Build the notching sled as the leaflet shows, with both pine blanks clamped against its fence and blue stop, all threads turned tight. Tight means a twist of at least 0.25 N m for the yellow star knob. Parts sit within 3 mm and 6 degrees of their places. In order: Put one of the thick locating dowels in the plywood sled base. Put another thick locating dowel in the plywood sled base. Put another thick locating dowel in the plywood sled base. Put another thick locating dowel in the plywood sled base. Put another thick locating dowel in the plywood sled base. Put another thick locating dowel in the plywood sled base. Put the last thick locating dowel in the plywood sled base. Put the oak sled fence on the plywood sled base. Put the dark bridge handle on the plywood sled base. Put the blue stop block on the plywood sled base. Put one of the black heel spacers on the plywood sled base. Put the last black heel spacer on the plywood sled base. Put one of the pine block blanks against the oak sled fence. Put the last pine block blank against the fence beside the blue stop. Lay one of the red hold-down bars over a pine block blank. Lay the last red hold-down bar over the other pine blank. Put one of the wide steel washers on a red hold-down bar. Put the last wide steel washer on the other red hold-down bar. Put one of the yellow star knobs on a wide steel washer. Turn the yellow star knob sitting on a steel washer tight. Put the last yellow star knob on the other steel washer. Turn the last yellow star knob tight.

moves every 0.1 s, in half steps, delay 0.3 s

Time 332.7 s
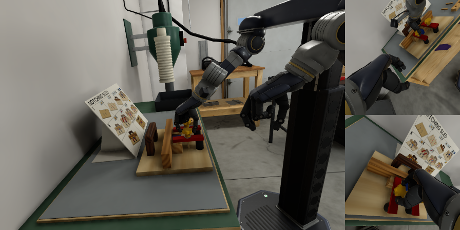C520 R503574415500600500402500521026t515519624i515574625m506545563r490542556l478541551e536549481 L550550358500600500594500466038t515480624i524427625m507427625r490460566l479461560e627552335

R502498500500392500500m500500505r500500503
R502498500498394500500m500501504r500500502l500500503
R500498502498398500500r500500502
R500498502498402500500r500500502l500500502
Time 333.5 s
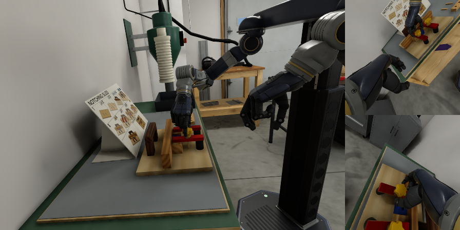C520 R503575415500600502481501402031t515515624i515578625m506544574r490540564l478539558e536544509 L550550358500600500594500466038t515480624i524427625m507427625r490460566l479461560e627552335

R504496500498390500500e459446416
R504498500498390500500t500502500i500498500
R502498500500390500500t500505500i500495500
R502498502500390500500
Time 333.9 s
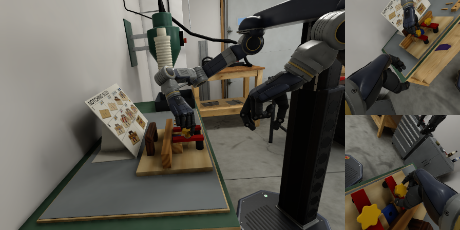C520 R503575415500600501557500418031t515515624i515578625m506544574r490540566l478539560e528536499 L550550358500600500594500466038t515480624i524427625m507427625r490460566l479461560e627552335

R502498502500424500500t499505500i500495500
R502498502t499504500i500495500
R502500504502526502500t500504500e498504528
R500500506500578502500t500502500i500498500
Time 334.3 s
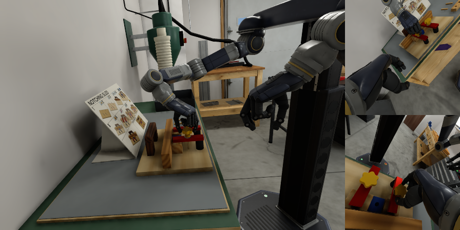C520 R503574415501600499599499485025t515519624i515574625m506544574r490540566l478539560e523524476 L550550358500600500594500466038t515480624i524427625m507427625r490460566l479461560e627552335

R500500506500604500500t501509498i501492498m500500498r500501498l501500498
R500500504500612500500t502516496i502485496m500500497r500500497e521556608
R500500502500614500500t502517496i502482496m500500497l501501497
R500498502498612500500t502517496i502480495m500500497r500500497l501500497
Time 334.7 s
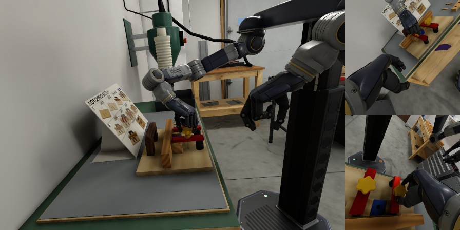C520 R503574415500600500589500454022t514521625i515572625m506544574r490540566l478539560e523525481 L550550358500600500594500466038t515480624i524427625m507427625r490460566l479461560e627552335

R500498500498608502500t503517496m500500497r500500497e539540572
R500498502500602502500m500500497r500500497l500500498
R500498502498598500500i503481495m500500497r500500497l500500498
R500498502498596500500i503482496m500500497l500500498
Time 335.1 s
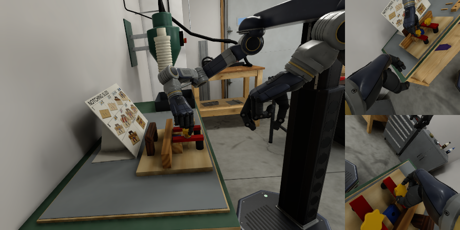C520 R503575415500600501524501403020t514523624i515571625m506544570r490540562l479539556e529537503 L550550358500600500594500466038t515480624i524427625m507427625r490460566l479461560e627552335

R502498502500596500500t501517496m500500497r500501497l500501498
R502498502500600500500
R500498502500604502500m500501497r499501498l500501498
R500498502502608500500e491510422
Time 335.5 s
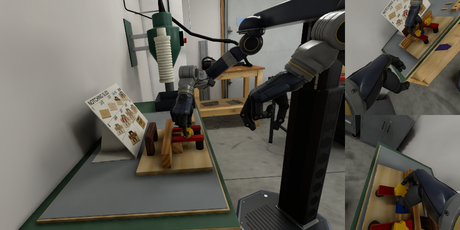C520 R503575415501600500444501417020t515523624i516571625m506544566r491540559l479540553e536545509 L550550358500600500594500466038t515480624i524427625m507427625r490460566l479461560e627552335

R500498502502612500500t502512498i501487497
R500498502502612502500t500504499i500496499m500499501r501500500l500500501e487496396
R500498502500604500500t500500499i500501500m500499502r501500501
R502498502502564500500t500499500i500503500
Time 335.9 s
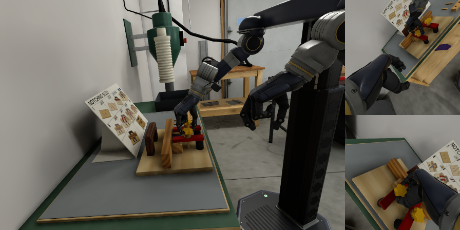C520 R503574415501600500403501474020t515522624i516571625m506545563r490541557l479541552e536548499 L550550358500600500594500466038t515480624i524427625m507427625r490460566l479461560e627552335

R502498504502514500500t501498500i500504500
R500498504500458500500t501497500i500504500e496498540
R502500504500412500500t501495500i500505500m500500504r499500503l501499502
R502500504502394500500i499504500m500500506r499500504l500499504e505502598
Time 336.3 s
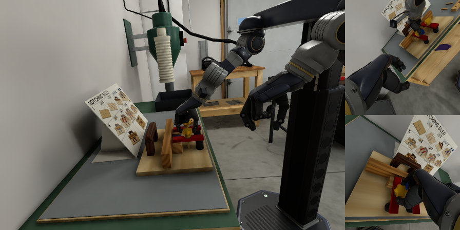C520 R503574415500600500406500533024t514520624i516573626m506544565r491541558l478541553e535548481 L550550358500600500594500466038t515480624i524427625m507427625r490460566l479461560e627552335

R504500502500390500500t500498500m500500506r499499503
R504500500500392498500m500500505r500500502l500500503e507488584
R502500500500394498500r500500502
R500498500498398500500m500500502r500500502l500500502
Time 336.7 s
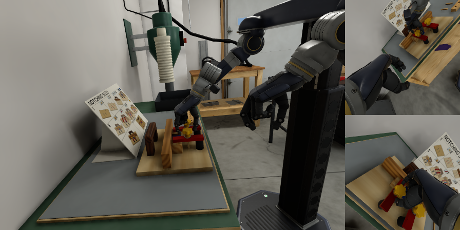C520 R503574415500600501405500470031t515515624i515578625m506543569r490541561l479540556e536548495 L550550358500600500594500466038t515480624i524427625m507427625r490460566l479461560e627552335

R502496500496404500500r500500502
R500496502498406500500m500500501r500500502
R500498502498404498500r500500502l501500501
R502498500498402498500
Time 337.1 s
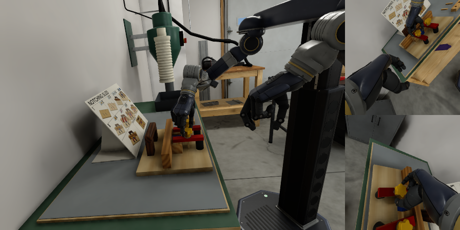C520 R503575415500600501455501411031t515515624i515579625m506543573r490540563l478540558e536544509 L550550358500600500594500466038t515480624i524427625m507427625r490460566l479461560e627552335

R502498498498398498500
R502498500498392500500e459452422
R502498500498390500500
R502498500500392500500t500505500i500495500
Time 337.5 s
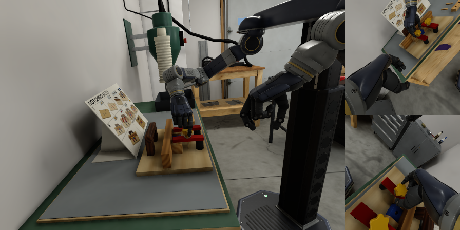C520 R503575415500600501527501404031t515515624i515579625m506543574r490540566l479539559e531538507 L550550358500600500594500466038t515480624i524427625m507427625r490460566l479461560e627552335

R504498500500392500500
R504496502500408500500i500495500
R502496502500452500500t500504500i500495500
Ri500495500
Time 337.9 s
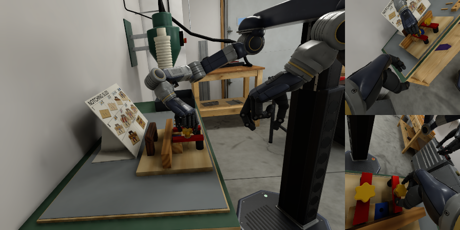C520 R503575415500600500590500456028t515517624i515576625m506543574r490540566l479539559e523527487 L550550358500600500594500466038t515480624i524427625m507427625r490460566l479461560e627552335

R502500506t500504500i500495500
Rt500502500
Rt501509499i501490498m500500498r500500499l500500499
R500502502502516502500t502516497i502484496m500500497r500500497l500500497e498500514
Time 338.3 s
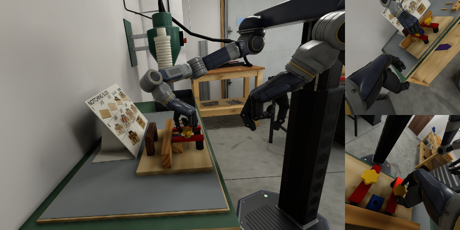C520 R503574415501600500599499486022t515520624i515572626m506543574r490540566l479539559e523522473 L550550358500600500594500466038t515480624i524427625m507427625r490460566l479461560e628552335

R500502502502558502500t503519496i503482495m500500497
R500500504500592500500t502520495i502480494m500500497r500500497e507544600
R500500506498604500500m500500497r500500497l501501498
R500500504498608500500m500500497l501501498e527550604
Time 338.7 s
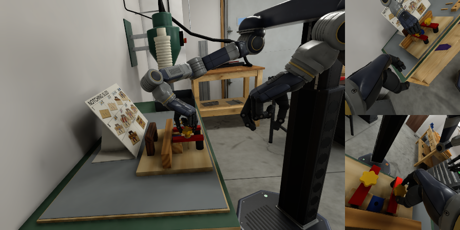C520 R503574415500600501597501475020t515522624i515570625m507543572r490540564l479540557e523522475 L550550358500600500594500466038t515480624i524427625m507427625r490460566l479461560e628552335

R500500502498608500500i503480495m500500497r500500497l501501498
R500500502500606500500m500500497l500500498
R500500502500602500500m500500497r500501497l500500498
R500500502498596502500e538546532
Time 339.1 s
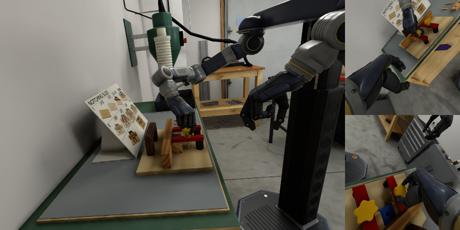C520 R503574415500600501550501413019t514523624i514570625m507544568r490540560l479540555e526532497 L550550358500600500594500466038t515480624i524427625m507427625r490460566l479461560e628552335

R500500502498582502500t504519496m500501498l500501498
R500498502500570500500
R500500502500564500500m500501498r499501499
R500500504500564500500
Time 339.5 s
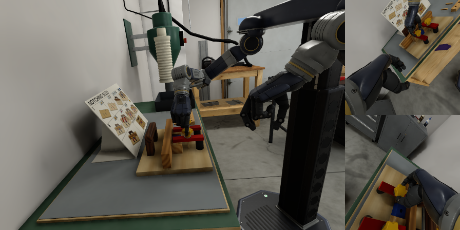C520 R503574415500600500478500402019t513523624i515570625m507544565r490541558l479541553e534541510 L550550358500600500594500466038t515480624i524427625m507427625r490460566l479461560e627552335

R500500504500566500500
R500500504500562500500t507519495r500501499
R500498504500546500500
R500500504502530500500t510520495
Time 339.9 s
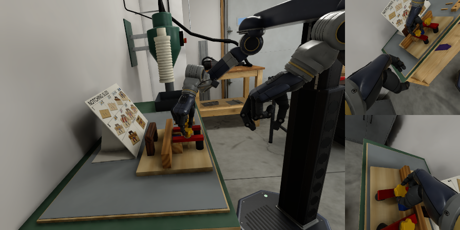C520 R503574415500600500434500425020t511522624i515570626m507545563r490542557l478541551e537547508 L550550358500600500594500466038t515480624i524427625m507427625r490460566l479461560e627552335

R500500504502524502500
R500498506500522500500e494496486
R502498506500522500500t511520495
R500500504500528500500
